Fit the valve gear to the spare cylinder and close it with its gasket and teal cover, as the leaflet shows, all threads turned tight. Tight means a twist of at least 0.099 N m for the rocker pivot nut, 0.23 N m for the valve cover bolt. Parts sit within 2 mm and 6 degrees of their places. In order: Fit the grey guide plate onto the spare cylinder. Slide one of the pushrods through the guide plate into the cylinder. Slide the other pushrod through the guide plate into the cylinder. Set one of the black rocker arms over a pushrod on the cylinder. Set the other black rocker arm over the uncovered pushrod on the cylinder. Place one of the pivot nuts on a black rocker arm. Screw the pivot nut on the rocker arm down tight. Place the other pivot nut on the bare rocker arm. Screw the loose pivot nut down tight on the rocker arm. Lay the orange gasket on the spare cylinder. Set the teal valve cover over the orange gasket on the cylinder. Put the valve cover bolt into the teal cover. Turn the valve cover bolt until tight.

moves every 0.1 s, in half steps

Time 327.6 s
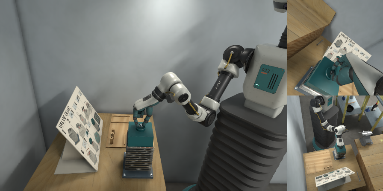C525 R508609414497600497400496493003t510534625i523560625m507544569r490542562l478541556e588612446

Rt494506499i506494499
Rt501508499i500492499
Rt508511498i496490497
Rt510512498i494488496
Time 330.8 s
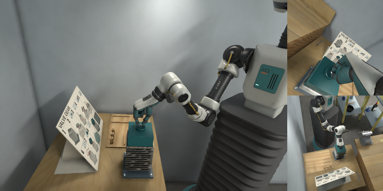C525 R508609414497600497400496493000t513537625i518557625m507544569r490542562l478541556e588612446

Rt505500500i498501500
Rt504497500i498503500
Rt503496500i498505500
R504498499t500497500i501503500
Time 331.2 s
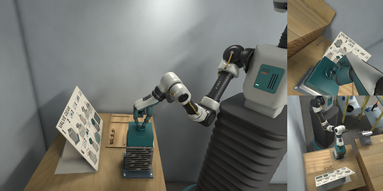C525 R508609414497600497400496493003t517534625i516560625m507544569r490542562l478541556e588612446

Rt494499500i506501500
Rt489503500i509498500
Rt489506500i509495500
Rt495507499i505494499
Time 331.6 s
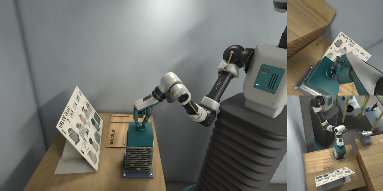C525 R508609414497600497400496493000t506537625i526558626m507544569r490542562l478541556e588612446

Rt502509499i499492498
Rt508511498i495489497
Rt510511498i495488497
Rt511506499i496492497
